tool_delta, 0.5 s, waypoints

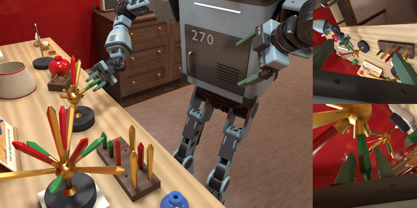R -247 529 933, -33 -4 -94, 55 80 -23, 36. L 236 296 649, -43 71 55, -6 59 -80, 110. Base. Camera 697, 1 55 83, 100 -2 0

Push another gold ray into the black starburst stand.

R483507445499499501500 L500500500499500500500 B500500500
